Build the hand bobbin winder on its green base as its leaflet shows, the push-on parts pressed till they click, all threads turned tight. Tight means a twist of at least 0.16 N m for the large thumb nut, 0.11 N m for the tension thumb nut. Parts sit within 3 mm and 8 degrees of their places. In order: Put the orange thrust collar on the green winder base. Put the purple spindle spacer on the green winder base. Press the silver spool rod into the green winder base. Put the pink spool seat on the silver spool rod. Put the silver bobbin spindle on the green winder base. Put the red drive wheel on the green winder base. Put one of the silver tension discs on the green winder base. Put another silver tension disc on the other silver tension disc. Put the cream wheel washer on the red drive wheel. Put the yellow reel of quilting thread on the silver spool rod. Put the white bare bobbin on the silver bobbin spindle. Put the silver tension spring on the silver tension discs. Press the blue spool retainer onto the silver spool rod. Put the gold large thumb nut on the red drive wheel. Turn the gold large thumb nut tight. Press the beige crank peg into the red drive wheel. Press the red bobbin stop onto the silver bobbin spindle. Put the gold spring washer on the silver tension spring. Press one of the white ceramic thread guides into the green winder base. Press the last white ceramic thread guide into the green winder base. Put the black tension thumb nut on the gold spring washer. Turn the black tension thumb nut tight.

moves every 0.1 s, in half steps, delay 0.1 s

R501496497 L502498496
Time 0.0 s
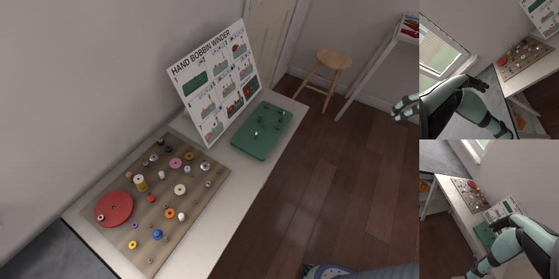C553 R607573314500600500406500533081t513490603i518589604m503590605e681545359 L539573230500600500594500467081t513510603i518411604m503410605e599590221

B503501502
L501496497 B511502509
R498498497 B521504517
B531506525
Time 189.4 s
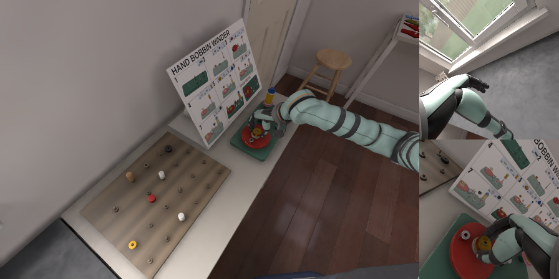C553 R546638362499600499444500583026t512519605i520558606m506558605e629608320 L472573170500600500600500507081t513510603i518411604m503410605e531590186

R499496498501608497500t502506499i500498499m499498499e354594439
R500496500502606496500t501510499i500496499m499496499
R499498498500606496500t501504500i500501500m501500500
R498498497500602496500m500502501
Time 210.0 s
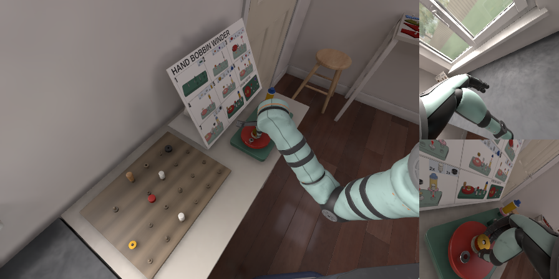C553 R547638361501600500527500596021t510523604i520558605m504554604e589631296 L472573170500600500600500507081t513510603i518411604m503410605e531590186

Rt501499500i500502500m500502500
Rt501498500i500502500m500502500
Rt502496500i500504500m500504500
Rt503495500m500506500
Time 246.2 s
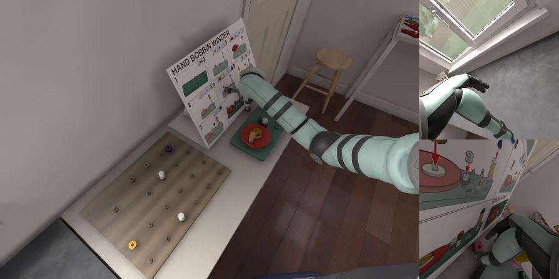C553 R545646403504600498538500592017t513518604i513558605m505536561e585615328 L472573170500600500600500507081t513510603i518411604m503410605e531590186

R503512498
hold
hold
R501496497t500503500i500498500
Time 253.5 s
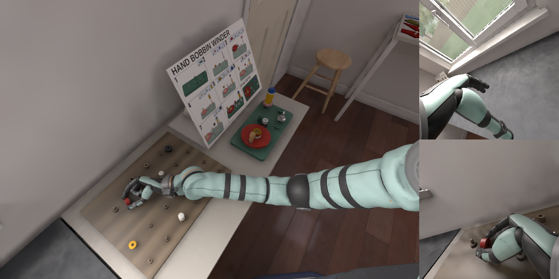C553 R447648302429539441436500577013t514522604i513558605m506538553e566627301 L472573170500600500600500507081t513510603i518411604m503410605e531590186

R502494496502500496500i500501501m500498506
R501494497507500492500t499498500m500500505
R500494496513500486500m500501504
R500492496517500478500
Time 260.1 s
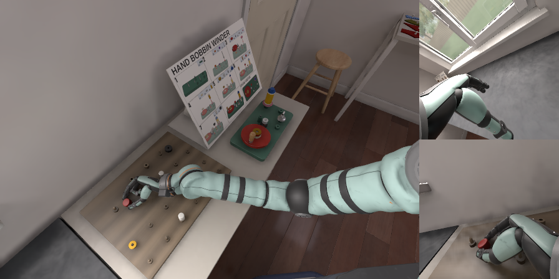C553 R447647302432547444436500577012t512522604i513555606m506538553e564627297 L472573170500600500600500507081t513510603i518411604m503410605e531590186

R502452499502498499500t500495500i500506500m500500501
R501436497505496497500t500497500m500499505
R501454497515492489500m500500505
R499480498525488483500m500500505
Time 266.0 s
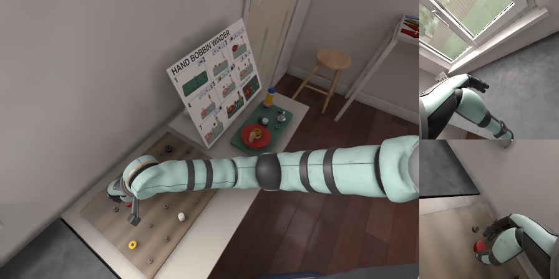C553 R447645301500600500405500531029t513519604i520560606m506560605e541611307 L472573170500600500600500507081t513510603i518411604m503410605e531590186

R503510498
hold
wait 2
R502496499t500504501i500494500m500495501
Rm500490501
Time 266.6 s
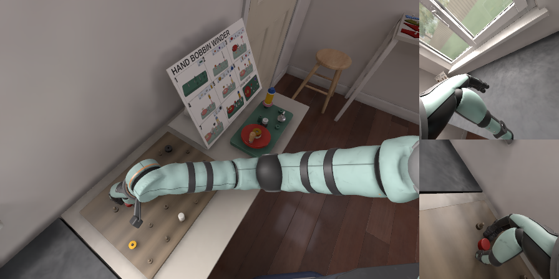C553 R447648301500600500405500531029t513519604i520560606m506560605e542611307 L472573170500600500600500507081t513510603i518411604m503410605e531590186

Rt500504500i500494500m500495500
Rt500505500i500495500m500495500
Rt500503499i500498499m499498499
R502496499t500506498i500497498m499495498
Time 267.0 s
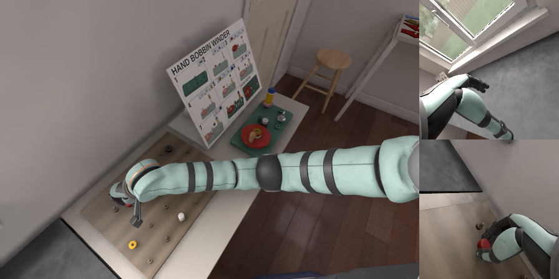C553 R447648302500600500405500531018t513523605i520553606m506554606e542611307 L472573170500600500600500507081t513510603i518411604m503410605e531590186

Rt500507498
hold
Ri499498500
hold
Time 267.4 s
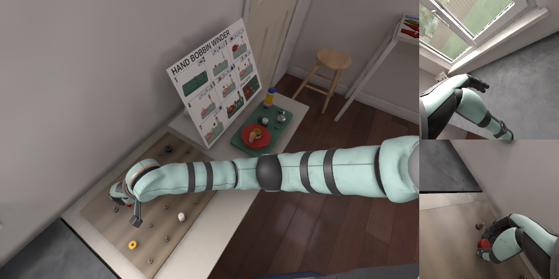C553 R447648302500600500405500531016t513523604i520552604m505553605e542611307 L472573170500600500600500507081t513510603i518411604m503410605e531590186

hold
R508476502
R518456508
R545450522
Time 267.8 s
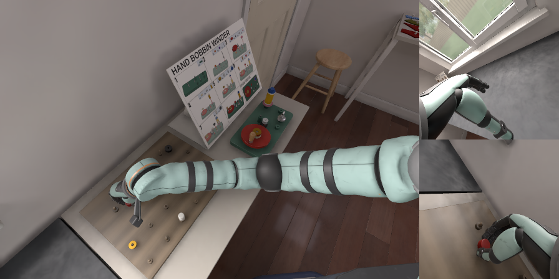C553 R447646302500600500405500531016t513523604i520552605m505553605e542611308 L472574170500600500600500507081t513510603i518411604m503410605e531590186

R573452538
R589462545
R594474550
R596482550
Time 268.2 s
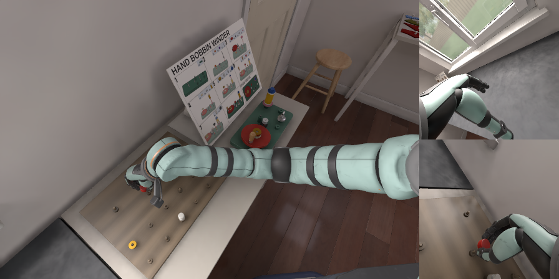C553 R461637310499600500405500531016t513523604i520552605m505553605e553615315 L472573170500600500600500507081t513510603i518411604m503410605e531590186

R596488550502502499500
R596492553
R594492554499502498500
R593492557
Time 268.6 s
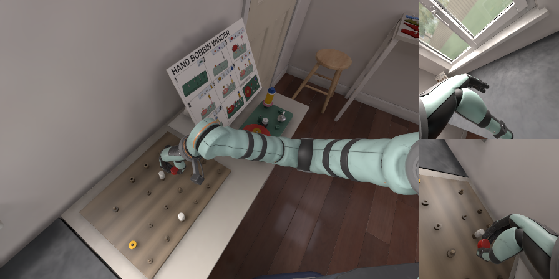C553 R481634322499600500405499531016t513523604i520552605m505553605e573616324 L472573170500600500600500507081t513510603i518411604m503410605e531590186

R594492559
R593492561
R590492563499502498500t499507499
R588492564499504498500
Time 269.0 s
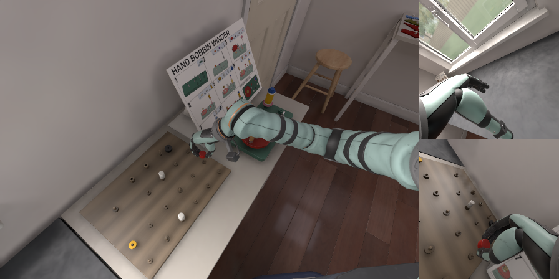C553 R501633336499600500405499532016t513523604i520552605m505553605e594613330 L472573170500600500600500507081t513510603i518411604m503410605e531590186

R587492565502504499500
R586492568e571478496
R584492569502502499500e565480492
R581492568e556478493
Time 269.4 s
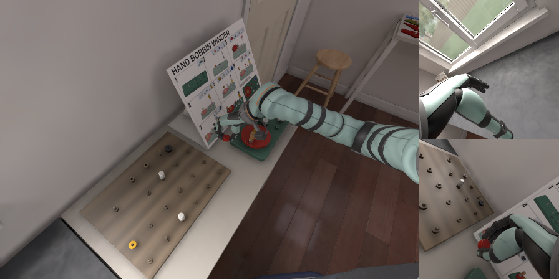C553 R520631351499600500406499534016t512524605i520552605m505553605e612608331 L472573170500600500600500507081t513510603i518411604m503410605e531590186

R581492568500504500500e549478492
R579494568e542480492
R575498565501504497500e533484493
R572502560
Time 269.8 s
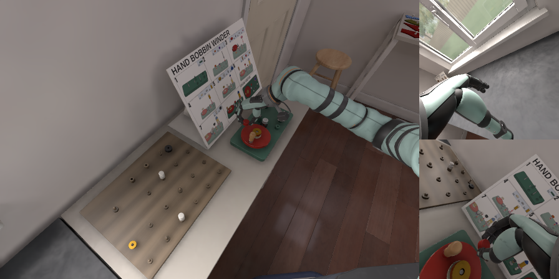C553 R537630368499600500407499536016t512524605i520552605m505553605e624603330 L472573170500600500600500507081t513510603i518411604m503410605e531590186

R566506554500502500500
R549514541
R531518526502502499500
R516510512
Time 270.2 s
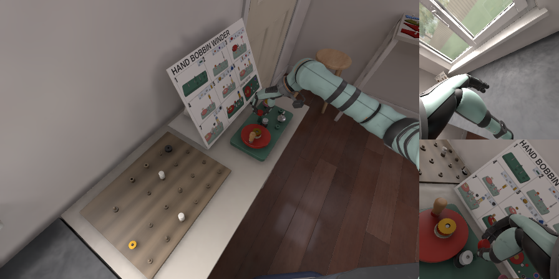C553 R551633380499600499407500537016t512524605i520552605m505553605e629601328 L472573170500600500600500507081t513510603i518411604m503410605e531590186

hold
hold
hold
R501502497
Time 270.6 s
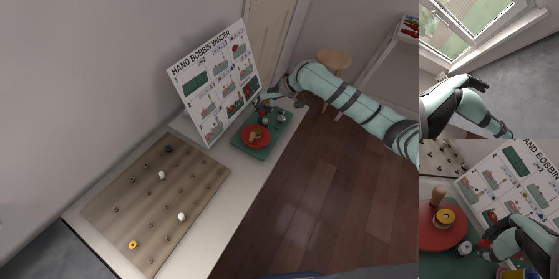C553 R552634382500600500407500538016t512524605i520552605m505553605e629601327 L472573170500600500600500507081t513510603i518411604m503410605e531590186

R501506497
R501508497
R502508499
hold
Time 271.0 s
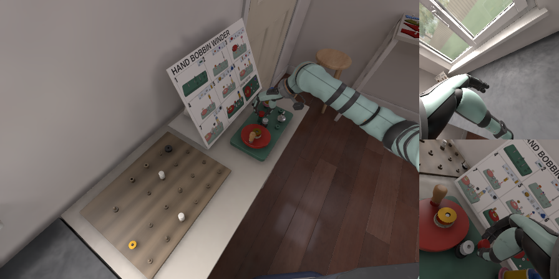C553 R552636382500600500407500538016t512524605i520552605m505553605e628602327 L472573170500600500600500507081t513510603i518411604m503410605e531590186

hold
hold
Rt500504499i500499500m500498499
R501494497t501500500i500499500m500499500
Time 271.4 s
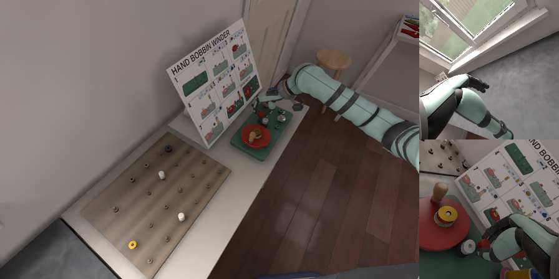C553 R552637382500600500407500538016t512524605i520552605m505553605e628602327 L472573170500600500600500507081t513510603i518411604m503410605e531590186

Rt500499500i500501500m500501500
R502492499t500498500i500502500m500502500
R502484499t500498500i500503500m500503500
R503478498t500497500i500503500m500503500
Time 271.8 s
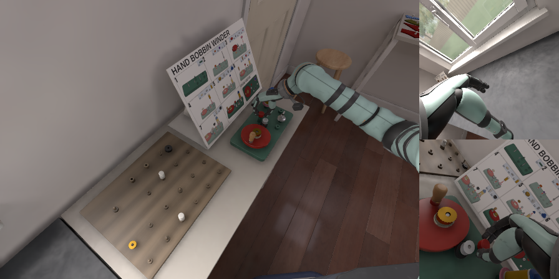C553 R552636382500600500407500538020t512522605i520554605m505555605e628602327 L472573170500600500600500507081t513510603i518411604m503410605e531590186

R503484498i500503500m500503500
Rt500499500i500503500
hold
Rt500501500
Rt500505500i500497500m500497500
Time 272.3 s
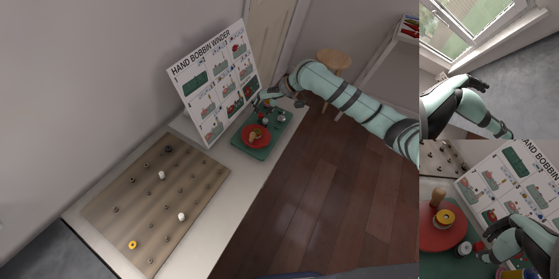C553 R552634382500600500407500538026t512519605i520558605m505558606e629601328 L472573170500600500600500507081t513510603i518411604m503410605e531590186

R501496497t500507500i500495500m500494500
Rt500507500
Rt500506500i500495500m500494500
Rt500506500i500495500m500494500
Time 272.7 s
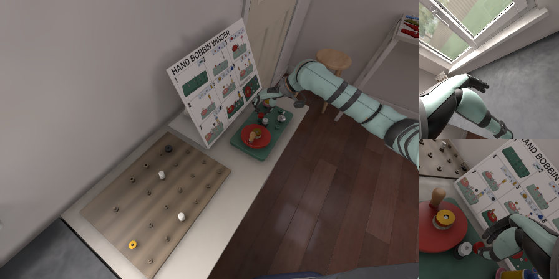C553 R552634382500600500407500538014t512526605i520553605m505553606e629601328 L472573170500600500600500507081t513510603i518411604m503410605e531590186

Rt500506500i500495500m500494500
Rt500506500i500495500m500494500
Rt500506500i500495500m500494500
R502498499t500505499i500494500
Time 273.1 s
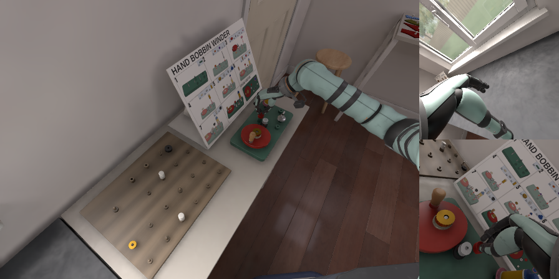C553 R552634382500600500407500538001t513533605i520547606m505545606e629601328 L472573170500600500600500507081t513510603i518411604m503410605e531590186

R502504499t500504499i500498500m500498499
R502512499t501508498i499497499m500496498
R502514499
R503518498e492516491
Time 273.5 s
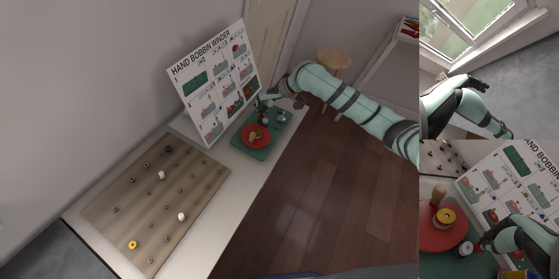C553 R552635382500600500407500538000t513536605i520544606m505543605e629601327 L472573170500600500600500507081t513510603i518411604m503410605e531590186

R502526499t501509497i500497498m500496498
R502530499
R503532501t501506498i500497499m500497499
R501528502t502508497i499496499m499496499
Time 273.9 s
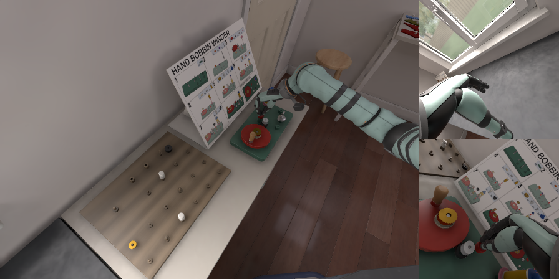C553 R552636381499600501407499538000t512538605i520544605m506542605e628603327 L473573169500600500600500507081t513510603i518411604m503410605e531590186

R501514502t502509496m499495498
R501498502
R501496502t502510496i498495498
Rt501511495m500494497
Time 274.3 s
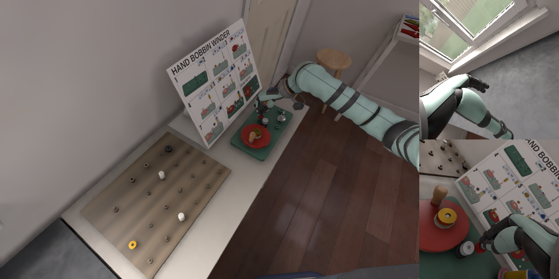C553 R552636382500600500407500538000t513538604i520544605m505542605e628602327 L472574170501600500600499507081t513510603i518411604m503410605e531590186

Rt501513495i498494498m500494497
Rt501511496i499495498m499495497
R503496498t500508497i499495498m499496498
hold
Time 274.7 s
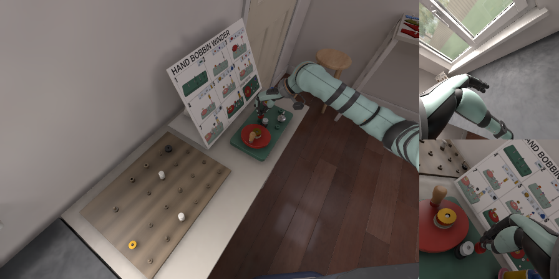C553 R552636382500600500407500538000t513539604i520544605m505542605e628602327 L472573170500600500600500507081t513510603i518411604m503410605e531590186

Rt501509496m500495498
R504496500t501511496i498495498
Rt501512495i498494497m499494497
hold
Rt500505498i499497499m500497499
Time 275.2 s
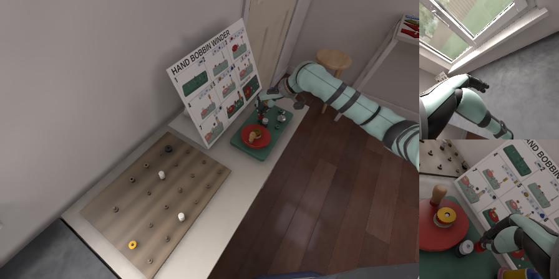C553 R552635382500600500407500538000t513539604i520544605m505541605e629602327 L472573170500600500600500507081t513510603i518411604m503410605e531590186

Rt500502499i500498499m501499499
Rt500501499i500499500m500499500
hold
hold
R497488495t500501499i500500499m500501499
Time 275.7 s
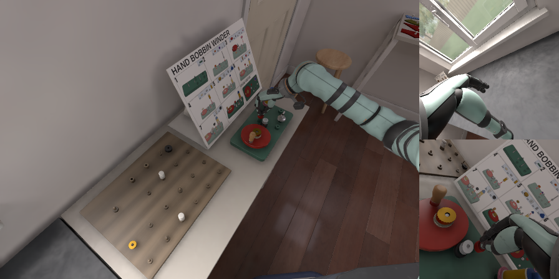C553 R552635382500600500407500538000t513538604i520545606m505542606e629602327 L472573170500600500600500507081t513510603i518411604m503410605e531590186

R489480488t500493500i501506500m500508500
R464476470500498500500t499484501i500512501m500515501
R439476450500496500500t499482501i500514501m500516501e478506513
R424484438500496500500i499509500e466514513
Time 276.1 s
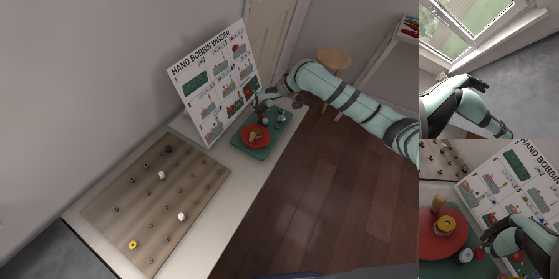C553 R548632379500600500407500537006t513531604i521550606m505549606e628601329 L472573170500600500600500507081t513510603i518411604m503410605e531590186

R418492434500496500500t500495500m501504499e459516512
R417498433500496500500e452518514
R416500431499496503500e445520513
R418502430499494503500e442520511
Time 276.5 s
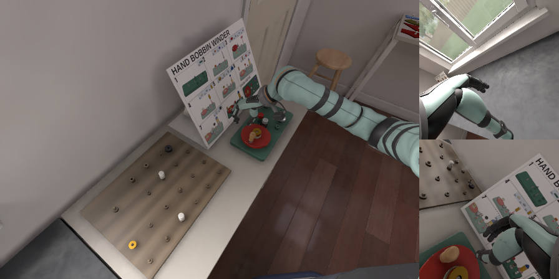C553 R531631364501600500406501535027t513520605i520559606m506559605e619604331 L472573170500600500600500507081t513510603i518411604m503410605e531590186

R419502429e437520507
R422502425500496500500e432522502
R424502424500494500500e428524500
R425502423498494501500
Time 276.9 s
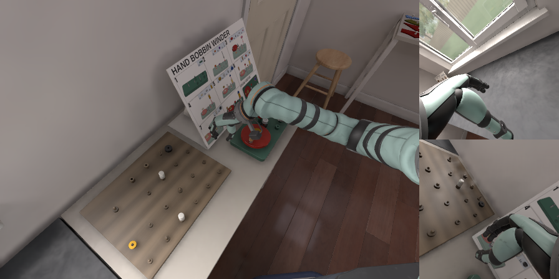C553 R512633348500600500405500532027t513520605i520559606m506559605e605609333 L472573170500600500600500507081t513510603i518411604m503410605e531590186

R428502419499496503500
R429502418501496502500
R433502416500494500500
R434502414498494501500
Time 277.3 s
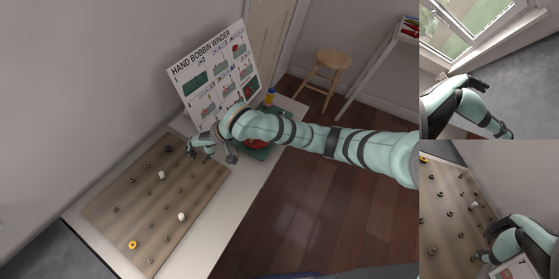C553 R496634330500600501404500528027t513520605i520559606m506559605e588613330 L472573170500600500600500507081t513510603i518411604m503410605e531590186

R435502413498496501500e423522459
R437502412499496503500
R440502412501494502500
R441502414
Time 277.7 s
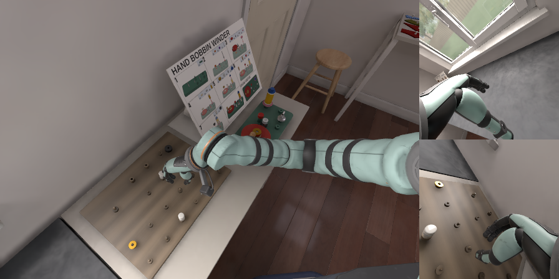C553 R481635311500600500403500525027t513520605i520559606m506559605e571618322 L472573170500600500600500507081t513510603i518411604m503410605e531590186

R441502414498496501500
R443502418498496501500
R445502421499496503500
R449504423499496503500
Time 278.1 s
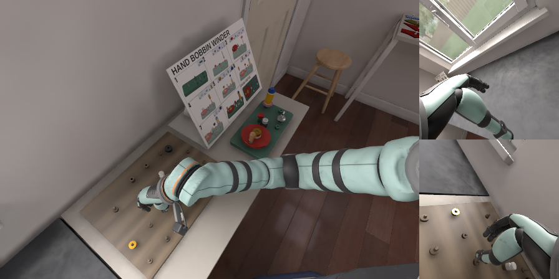C553 R468637291501600500402501522027t513520605i520559606m506559605e556619311 L472573170500600500600500507081t513510603i518411604m503410605e531590186

R452506429500496500500
R462508443500496500500
R475508461
R488504479
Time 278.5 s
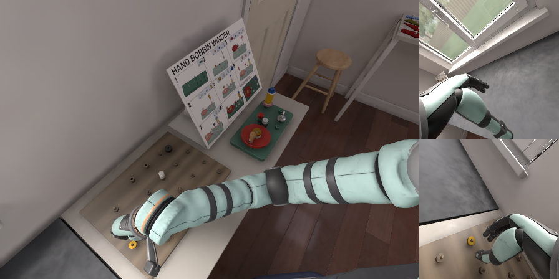C553 R457639276501600500402501519027t513520605i520559606m506559605e545617300 L472573170500600500600500507081t513510603i518411604m503410605e531590186

hold
hold
hold
hold
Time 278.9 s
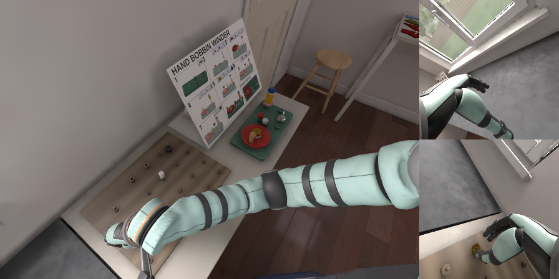C553 R456640273500600500402500519027t513520605i520559606m506559605e544616299 L472573170500600500600500507081t513510603i518411604m503410605e531590186

hold
hold
R500498500
hold
R502496499
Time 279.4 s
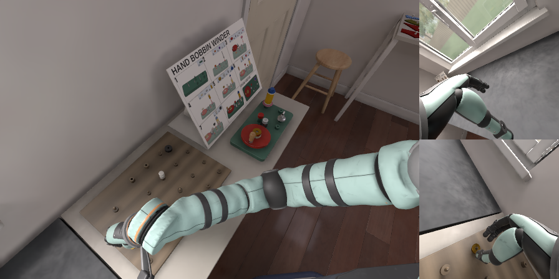C553 R455640274500600500402500519027t513520605i520559606m506559605e544616299 L472573170500600500600500507081t513510603i518411604m503410605e531590186

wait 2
R503512501
R503528501
R503532501
R502526499
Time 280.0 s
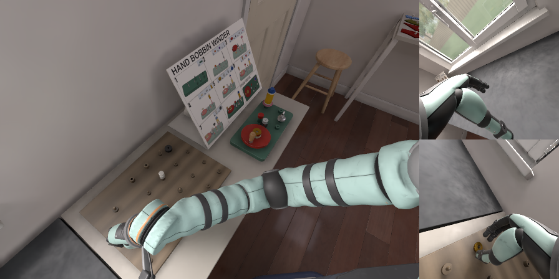C553 R456644274500600500402500519027t513520605i520559606m506559605e545617299 L472573170500600500600500507081t513510603i518411604m503410605e531590186

R502512499
R503502498
hold
hold
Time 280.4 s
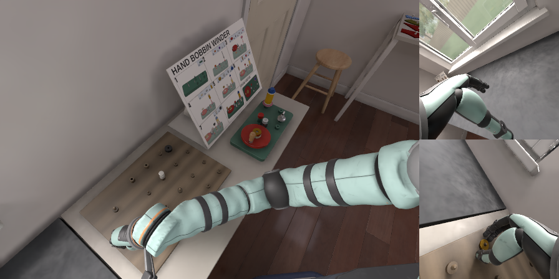C553 R456648274500600500402500519027t513520605i520559606m506559605e546617299 L472573170500600500600500507081t513510603i518411604m503410605e531590186

Rt500504500i500496500m500498500
Rt500506500i500494500m500495500
Rt500506500i500494500
Rt500505500i500494500m500495500
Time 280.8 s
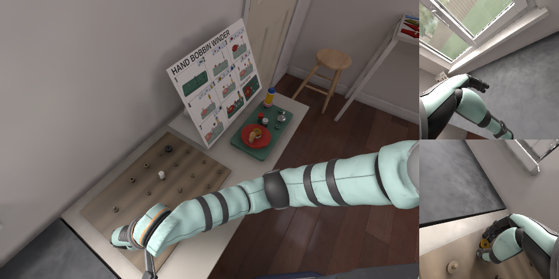C553 R456648274500600500402500519019t513524605i520555606m506556605e546618299 L472573170500600500600500507081t513510603i518411604m503410605e531590186

Rt500502500i500498500
Rt500504499i500498499m499499500
Rt500505498m499499499
R502496499t501507498i499496499m500497499
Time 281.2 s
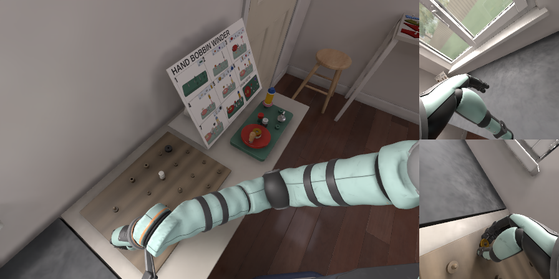C553 R456648274500600500402500519015t513525605i520552606m505554606e546617299 L472573170500600500600500507081t513510603i518411604m503410605e531590186

hold
hold
R502484499
R504472500
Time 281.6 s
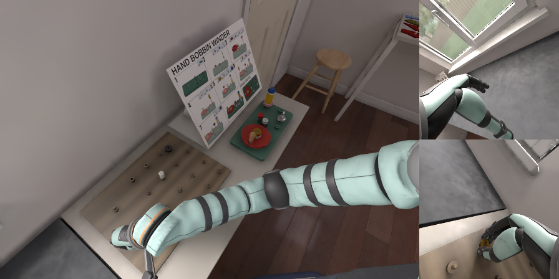C553 R456647274500600500402500519014t513526604i520552606m506553605e546617299 L472573170500600500600500507081t513510603i518411604m503410605e531590186

R513454506501498502500
R524438518501496502500
R544438537500492500500e520498535
R561444553499490498500e536500551
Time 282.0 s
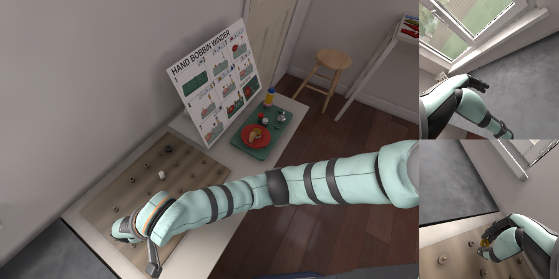C553 R459637277499600500401499516014t513526604i520552606m506553605e546617301 L472574170500600500600500507081t513510603i518411604m503410605e531590186

R573456562499490498500
R578466566502490499500
R579474568502490499500
R579480568499490498500
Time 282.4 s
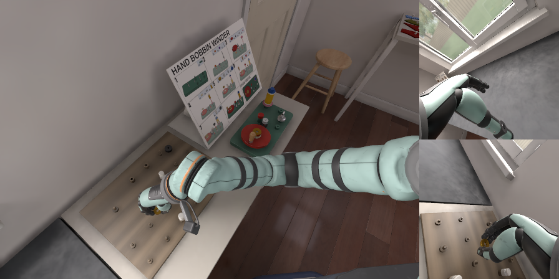C553 R475628292499600500400499508014t513526604i520552606m506553605e558618313 L472573170500600500600500507081t513510603i518411604m503410605e531590186

R580484567499494498500
R581486568501496497500
R581490568
R581492568e588488528
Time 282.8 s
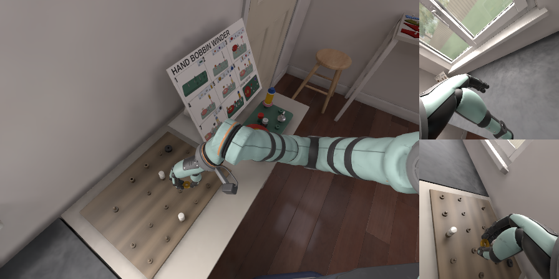C553 R492625307499600500400499504014t513526604i520552606m506553605e575616325 L472573170500600500600500507081t513510603i518411604m503410605e531590186

R582494570500502500500e588488516
R580496569500506500500e588486509
R580496569501508497500e584486502
R581498568501510497500
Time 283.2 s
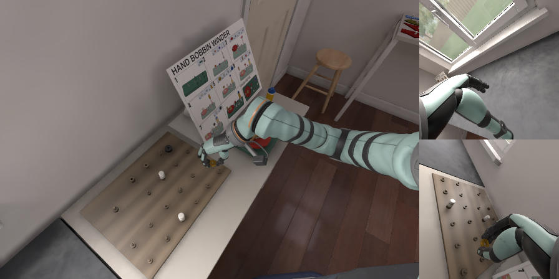C553 R509625323499600500400499506014t513526604i520552606m506553605e596614330 L472573170500600500600500507081t513510603i518411604m503410605e531590186

R581500568502514499500
R581500568502518499500
R579498568500520500500e566490478
R578500566500522500500e556494472
